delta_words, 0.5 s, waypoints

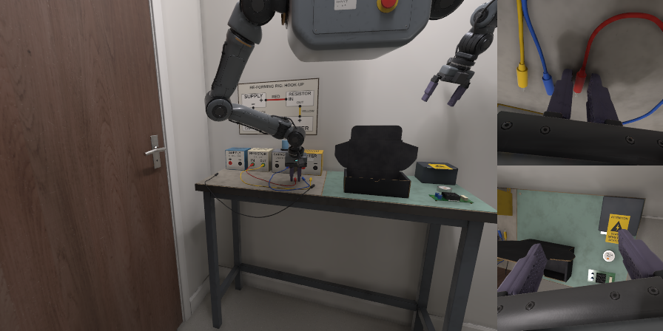R 754 -23 971, -17 91 38, 98 21 -6, 94. L 209 309 1061, 5 96 29, -99 0 16, 22. Base. Camera 324, -1 22 97, 100 3 0

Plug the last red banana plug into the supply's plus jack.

R right 0 L right 0 tipaway 0 close 22 B500500500
